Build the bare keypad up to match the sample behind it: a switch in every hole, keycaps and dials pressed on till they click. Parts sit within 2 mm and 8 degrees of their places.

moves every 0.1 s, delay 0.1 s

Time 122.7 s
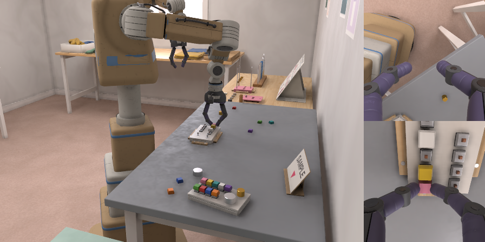C520 R531624587501600500406500535013t500486645i500515646e533528541 L492580691500600500583500557031t500524647i500476647e456492724

R499485498t500497500e502486499
R499484490500499500500t500497500i500503500
R499486480500497500500t500497501i500503501
R498488466500494501500t500497501
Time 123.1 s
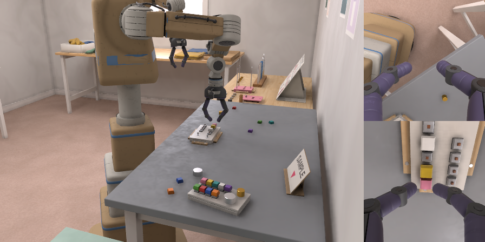C520 R531618584501600500406501534020t500482645i500519646e534524539 L492580691500600500583500557031t500524647i500476647e456492724

R497491455500492501500
R494496445499491500500t500498500
R491499439499490500500t500499500
R488501438500489501500
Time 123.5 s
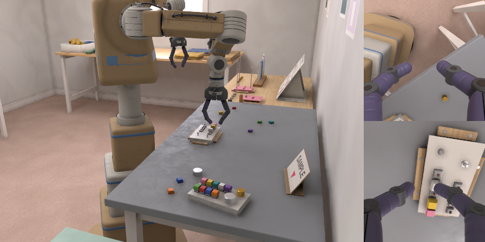C520 R530615564501600500402501522025t500479646i500520647e535520521 L492580691500600500582500557031t500524647i500476647e456492724

R485501439500489501500
R482501440499490500500e478496444
R479501440499490500500e471496442
R477501442500489501500e462499443
